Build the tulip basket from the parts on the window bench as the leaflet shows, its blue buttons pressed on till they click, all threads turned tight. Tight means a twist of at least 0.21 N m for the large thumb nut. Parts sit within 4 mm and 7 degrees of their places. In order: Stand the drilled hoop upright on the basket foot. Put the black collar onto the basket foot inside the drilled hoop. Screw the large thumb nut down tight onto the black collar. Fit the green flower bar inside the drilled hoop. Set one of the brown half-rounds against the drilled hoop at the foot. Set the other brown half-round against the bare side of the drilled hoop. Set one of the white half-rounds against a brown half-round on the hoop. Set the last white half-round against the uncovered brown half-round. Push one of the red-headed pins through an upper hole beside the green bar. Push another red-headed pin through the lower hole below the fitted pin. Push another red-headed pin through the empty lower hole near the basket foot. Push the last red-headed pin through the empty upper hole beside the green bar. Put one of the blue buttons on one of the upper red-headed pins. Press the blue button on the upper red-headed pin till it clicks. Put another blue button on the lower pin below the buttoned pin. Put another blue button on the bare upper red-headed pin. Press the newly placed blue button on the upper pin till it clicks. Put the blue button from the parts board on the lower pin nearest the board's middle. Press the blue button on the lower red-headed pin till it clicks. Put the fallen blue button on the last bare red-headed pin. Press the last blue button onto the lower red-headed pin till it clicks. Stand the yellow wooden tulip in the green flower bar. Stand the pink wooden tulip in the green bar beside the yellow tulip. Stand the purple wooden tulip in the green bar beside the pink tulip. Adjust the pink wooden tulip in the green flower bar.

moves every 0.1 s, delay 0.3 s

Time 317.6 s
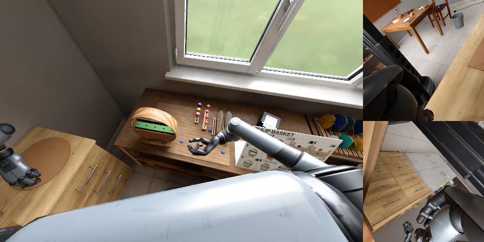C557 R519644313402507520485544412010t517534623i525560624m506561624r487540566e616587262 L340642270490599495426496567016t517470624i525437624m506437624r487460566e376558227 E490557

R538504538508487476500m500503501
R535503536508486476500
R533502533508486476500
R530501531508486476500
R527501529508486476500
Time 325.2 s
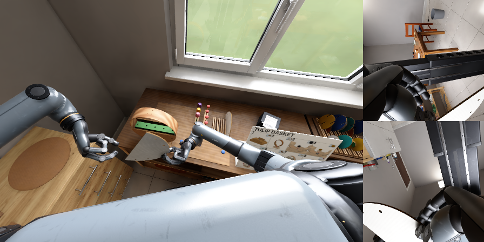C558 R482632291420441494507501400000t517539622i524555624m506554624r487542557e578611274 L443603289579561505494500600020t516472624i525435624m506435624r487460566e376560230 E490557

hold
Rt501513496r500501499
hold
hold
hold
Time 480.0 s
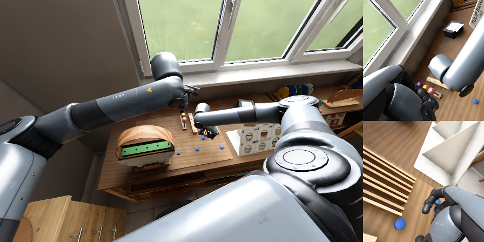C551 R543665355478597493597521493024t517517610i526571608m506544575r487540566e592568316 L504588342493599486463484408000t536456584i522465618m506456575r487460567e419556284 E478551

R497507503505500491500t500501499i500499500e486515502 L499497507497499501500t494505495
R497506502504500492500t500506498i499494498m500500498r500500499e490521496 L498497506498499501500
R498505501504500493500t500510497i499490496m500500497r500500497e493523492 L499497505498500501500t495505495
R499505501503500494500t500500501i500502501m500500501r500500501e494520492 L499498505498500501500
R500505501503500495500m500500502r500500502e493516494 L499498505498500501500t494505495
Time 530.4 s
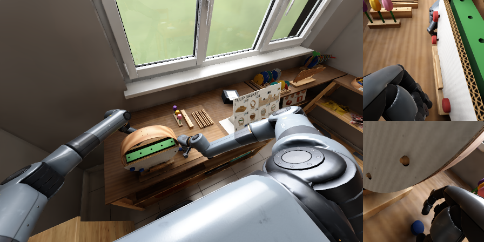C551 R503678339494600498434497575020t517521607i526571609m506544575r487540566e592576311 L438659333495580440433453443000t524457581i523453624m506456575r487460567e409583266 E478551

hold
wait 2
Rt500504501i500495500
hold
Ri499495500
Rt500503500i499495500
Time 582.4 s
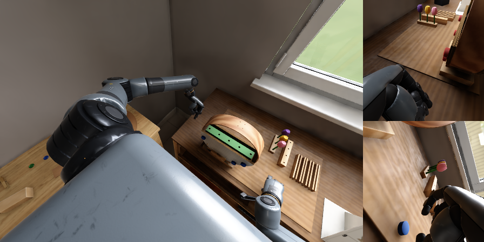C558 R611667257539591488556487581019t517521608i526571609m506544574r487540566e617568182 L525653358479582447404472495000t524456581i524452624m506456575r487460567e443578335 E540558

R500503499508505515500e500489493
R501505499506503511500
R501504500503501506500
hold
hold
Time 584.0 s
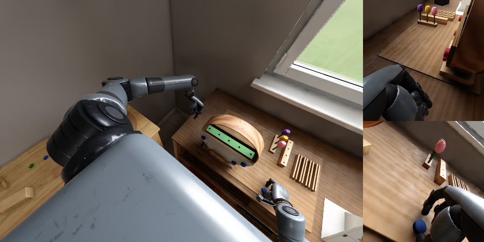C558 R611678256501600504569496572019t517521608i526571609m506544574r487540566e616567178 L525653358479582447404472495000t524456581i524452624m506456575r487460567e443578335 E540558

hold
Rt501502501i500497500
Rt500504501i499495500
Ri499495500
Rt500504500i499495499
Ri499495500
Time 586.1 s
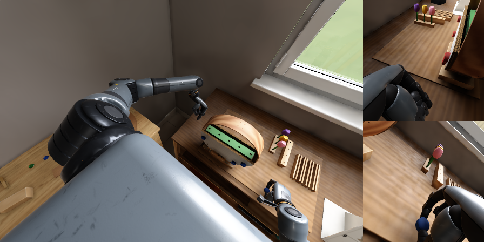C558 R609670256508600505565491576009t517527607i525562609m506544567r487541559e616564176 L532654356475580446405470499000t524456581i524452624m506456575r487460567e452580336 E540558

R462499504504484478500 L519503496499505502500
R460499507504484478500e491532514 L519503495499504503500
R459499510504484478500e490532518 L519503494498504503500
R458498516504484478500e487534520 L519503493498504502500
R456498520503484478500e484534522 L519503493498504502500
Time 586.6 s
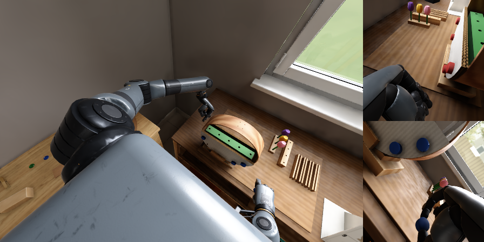C558 R592668257541589518534467588009t517527607i525562609m506544566r487541558e612578179 L541655354468577445406466508000t524456581i524452624m506456575r487460567e465582336 E540558

R455496526503484478500e482533527 L518503492499504502500
R456495531504485478500e481530531 L519503492499504502500
R457494536504485478500e480526534 L518503491499504502500
R458493539504485478500e481522536 L517503491499503502500
R460493539503485478500e482517537 L515503491499503502500
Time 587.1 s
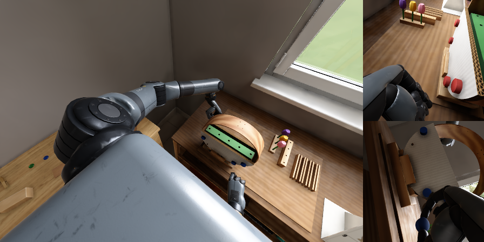C558 R569665269565564540489455589009t517527607i525562609m506544566r487541558e603596193 L551656350460574445409462516000t524456581i524452624m506456575r487460567e481583334 E540558

R463494538503485478500 L514502491499503502500
R466495537503485478500 L513501492499502502500
R469496535503485478500 L511502492500502501500
R475497532503485480500 L509502492500502501500
R481498529502487482500 L506501492499502501500
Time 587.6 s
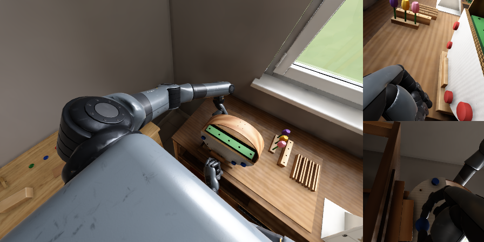C558 R547660291571530563447463577009t517527607i525562609m506544566r487541558e592605212 L559658345454570446411459522000t524456581i524452624m506456575r487460567e494581330 E540558

R489499525501490485500e497494524 L505500492
R495499520501493489500e500493520 L503500493500501501500
R498499511501496494500e501496510 L502500495
R500500503500498499500
L500500499
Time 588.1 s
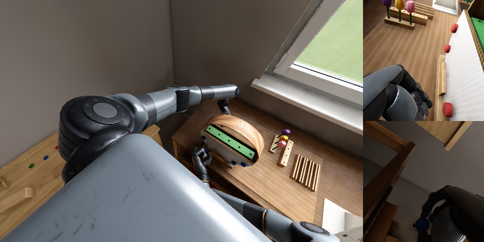C558 R536658307561503580422483560009t517527607i525562609m506544566r487541558e588603226 L563658341451569447413458525000t524456581i524452624m506456575r487460567e499581328 E540558

hold
hold
hold
R501499502 L495498499
R502499504 L490496498
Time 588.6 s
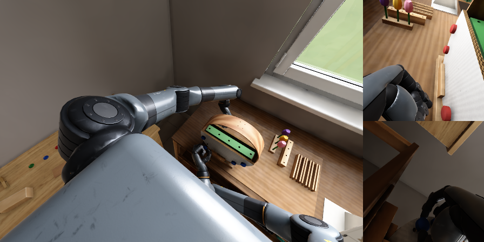C558 R536658309558501581420485558009t517527607i525562609m506544566r487541558e589603227 L563658340450569447413457526000t524456581i524452624m506456575r487460567e499581328 E540558

R502499505 L490497497
R502499505 L492498495
R503499505501500499500 L494499494
R503499504 L496500494
R502499502
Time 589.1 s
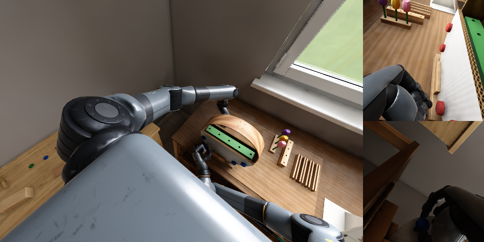C558 R537658311558501581420485558009t517527607i525562609m506544566r487541558e589602227 L560657338451569447413457526000t524456581i524452624m506456575r487460567e491583331 E540558

R501500501
hold
hold
hold
R501500500
R503500500499499501500
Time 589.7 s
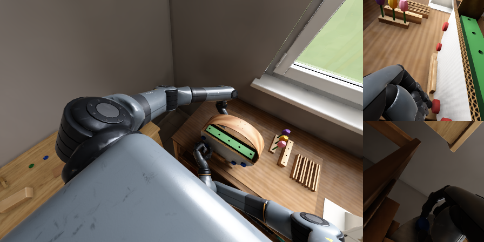C558 R538658312558500581420485558009t517527607i525562609m506544566r487541558e589602228 L558657337450569447413457526000t524456581i524452624m506456575r487460567e488584331 E540558

hold
R501499501500500500500
R500499502
R499500502
R499501502 L499500499
R500502501
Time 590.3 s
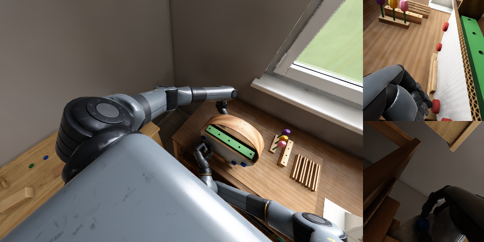C558 R538657313558501582419485557009t517528607i525562609m506544566r487541558e590602228 L558657337450569447413457526000t524456581i524452624m506456575r487460567e488584331 E540558

R501501501 Li500502499
R502501500
R503500500 Li500502499
R503499501 Li500502499
R503499503
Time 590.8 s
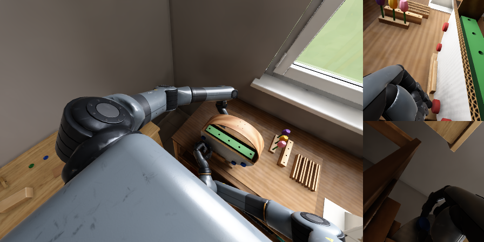C558 R538658313558501582419485557009t516528607i525562609m506544566r487541558e589602228 L559657337451569447413457525000t524456581i523453623m506456575r487460567e488584331 E540558

R503500504 Li500501500
hold
Li500501500
Rt501500500i500497499 Li500499500
Rm500500501r500500501
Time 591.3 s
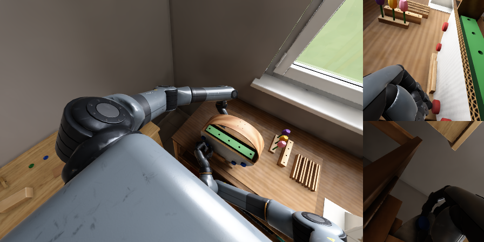C558 R539658314558501582419485557009t517528607i525562609m506544566r487541558e590601228 L558657337450569447413457526000t524456581i523454624m506456575r487460567e488584331 E540558

Rm500500502r500500502
Li500499500
hold
hold
Ri500498499
Ri500499500
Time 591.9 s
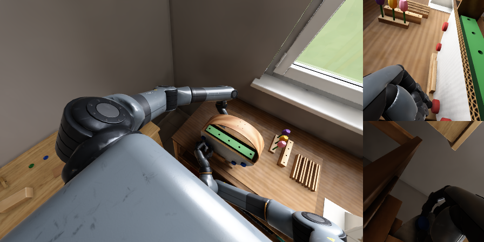C558 R539658314558501582419485557009t517527607i525562609m506544568r487541560e590601228 L558657337450569447413457526000t524456581i523453624m506456575r487460567e488584331 E540558

Rt500499500i500501500
Rt500498500i500501500
Rt500497500i500502499
Rt500497500i500503499
Rt500494500i501508500m500500501r500500501
Rt500497500m500500504r500499504
Rm500500505r500499505
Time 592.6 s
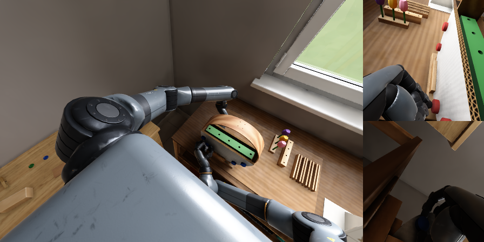C558 R539658314558501582419485557013t517525607i526564609m506544568r487541560e590601228 L558657337450569447413457526000t524456581i523453624m506456575r487460567e488584331 E540558

Ri500501500m500500505r500499504
R499500499r500500503
R495500495
R494500490m500500501r500500501
R500500488
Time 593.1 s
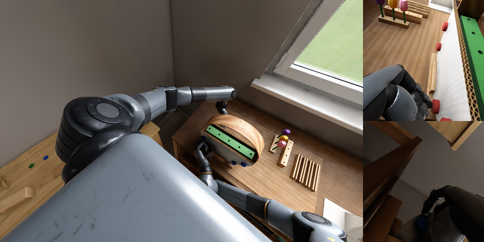C558 R539658314558501582419485557020t517521607i526571609m506544574r487540565e590601228 L558657337450569447413457526000t524456581i523453624m506456575r487460567e488584331 E540558

R508500488
R512500491
R512500495
R508500500 L498501498
R505499504 L496501496
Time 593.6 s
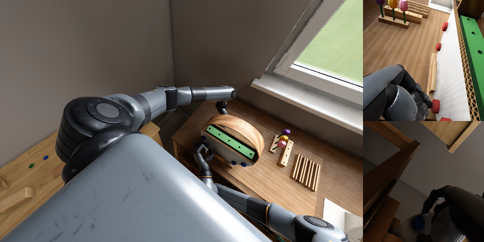C558 R540658309558501582419485557020t517521607i526571609m506544575r487540567e592601225 L558657337450569447413457526000t524456581i523453624m506456575r487460567e488584331 E540558

R505499507 L495502494
R508499508i500501501 L494504492
R510499510 L492505490i500499500e490502502
R511500511i500502503 L491506488e489502502
R512500512i500503505 L490506487
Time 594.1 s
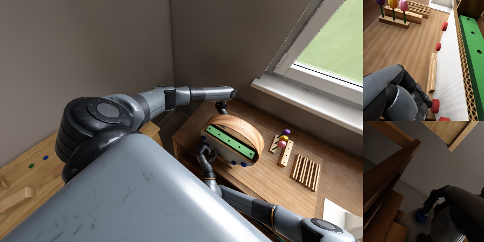C558 R542658308557502582419485556019t517521607i526570607m506544575r487540567e594600225 L558657336451570447413458525000t524456581i524452624m506456575r487460567e485585332 E540558

R514500511i500504506 L490507486
R514499511i500505507 Li500501500
Ri500505508
Ri500506509 Li500502499
Li500504498
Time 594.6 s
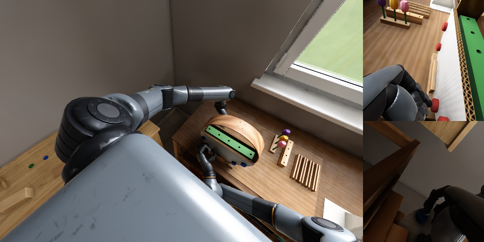C558 R542658309555502583418484555019t517521607i526569604m506544575r487540567e594600225 L557657336453571447412458523000t524456581i524451624m506456575r487460567e483584333 E540558

R514500510i500508510 L491508486i500505498
R512499507e499498504 L494507490i500504498
R509499503 L497505494i499506498
R505499501i500508508 L500503498i499507498
R501500500 L502501501
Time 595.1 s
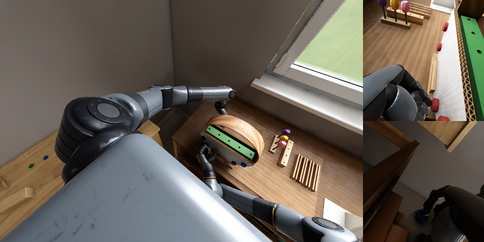C558 R542658309555502583418484555019t517521607i526569607m506544575r487540567e594599226 L558657336453571447412458523000t524456581i524449625m506456575r487460567e484584332 E540558

R495500503i500506503 L503500503i499506498
R489500507 L503500504i500506498
R489500510i500502499 L504500506i500502499
R493500511i500496496 L505500506i500499500
R500500510500500501500i499495495 L505500506i500499501
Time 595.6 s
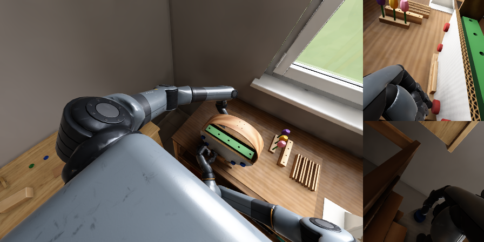C558 R540658308557501582419485557022t517521607i526576615m506544575r487540567e591601226 L559657338451569447413457525000t524456581i523454624m506456575r487460567e489583331 E540558

R505500508i499495496 L505500505
Ri500498498 L503500503i500501500
Li500501500
hold
hold
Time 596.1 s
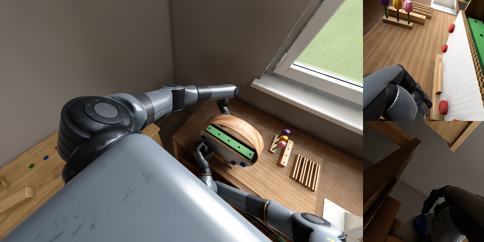C558 R539658313558501582420484557020t517521607i526572609m506544575r487540567e590602228 L561658341450569447413457526000t524456581i523453624m506456575r487460567e496581329 E540558

hold
hold
R501500504500501500500
R502500506500503500500
R501500504
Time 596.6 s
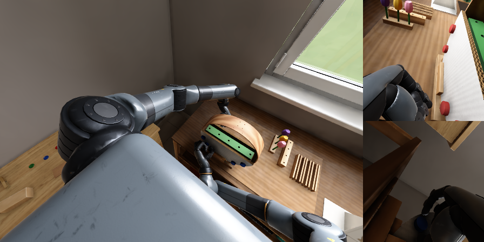C558 R539658313558501582419484557020t517521607i526571609m506544575r487540567e590602228 L562657341450569447413457526000t524456581i524453624m506456575r487460567e496581329 E540558

hold
hold
Rt501502500i500497500
Rt500504500i499495500
hold
Rt500504500i500495500
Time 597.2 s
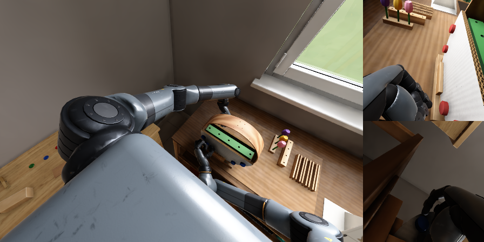C558 R540658315560501580421484559020t517521607i526571609m506544575r487540567e589602228 L561657341450569447413457526000t524456581i524453624m506456575r487460567e496581329 E540558

Ri499495500
Ri499495500
Rt500503501i500495500
Rt500499500i500499499
Rt501502499i500498498m500500498r500500499
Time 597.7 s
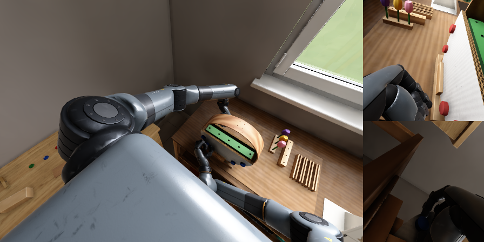C558 R540658315560501580421484559011t517526607i525564609m506544575r487540567e589602228 L561657341450569447413457526000t524456581i524453624m506456575r487460567e496581329 E540558

Rt501504498i500496497m500500497r500500497
Rm500500497
R499500499t500504499i499494498m500500497r500500497
R497499498m500500497r500500497
R497499497m500500497r500500497
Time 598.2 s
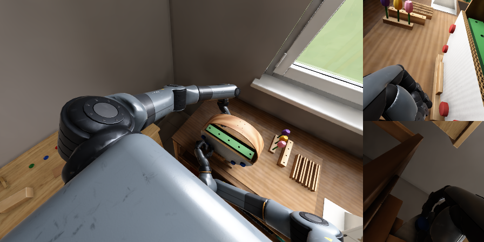C558 R540658315560501580421484559009t518527607i525562608m506544573r487540565e589602228 L561657341450569447413457526000t524456581i524453624m506456575r487460567e496581329 E540558

R498500497t501502499i500496498m500500497r500500497
R498500497m500500497r500500497
R497500497m500500497r500501498
Ri500495498
Rt501503499m500501498r500501499
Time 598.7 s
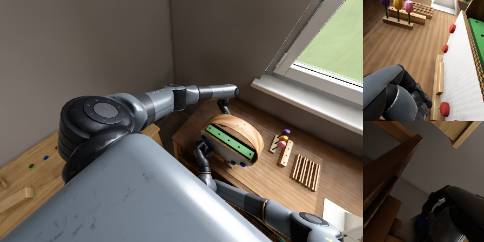C558 R539658314560501580421484559009t517528608i525562609m506544568r487540560e589602228 L561658341450569447413457526000t524456581i524453624m506456575r487460567e496581329 E540558

Rt501502499r500501499
hold
Rt501501499i500496499
Rt500501499i500497499m500499502r500500501
Ri500498499
Rt500500499i500499499m500500501
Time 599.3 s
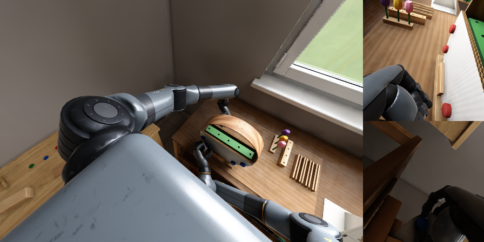C558 R539658314560501580421484559010t517528608i525562609m506545565r487542558e588603228 L561657341450569447413457526000t524456581i524453624m506456575r487460567e496581329 E540558

Rt500499500i500500499m500501499r500500499
Rt500499500i500501500m500501498
Rt500498500i500502500
Rt500497500i500503500
Rt501494500i501507500m500499502r500500502
Ri501507500m500499505r500499505
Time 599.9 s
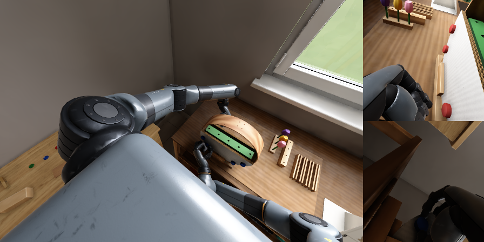C558 R539658313560501580421484559012t517526608i526564610m506545565r487542558e588603228 L561657341450569447413457526000t524456581i524453624m506456575r487460567e496581329 E540558

Rt500497500m500499507r500499505
Rm500500507r500499505
R499500499m500500505r500499504
R495500493m500500503r500499503 L503499501501500500500
R490500487r500500502 L506498503502500500500
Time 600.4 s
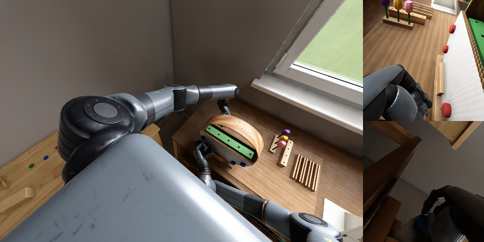C558 R539658313560501580421484559021t517520608i526572610m506544572r487541563e588603228 L561657341450569447413457526000t524456581i524453624m506456575r487460567e496581329 E540558

R488500485m500500501 L508497503503500500500
R489500486 L508497502503501500500
R493500491
hold
L500501500
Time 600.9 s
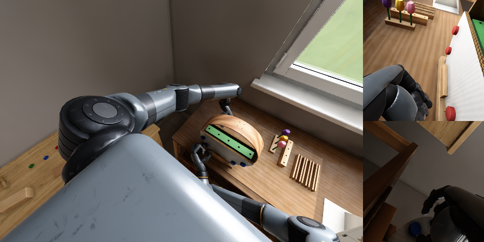C558 R534658308560501580421484559021t517520608i526572610m506544575r487540566e587605225 L565657342450571450413456524000t524456581i524453624m506456575r487460567e499580328 E540558

R500500500
hold
B500500501
B500500509
B500500525
R499500501e500499504 L499500501 B500500543
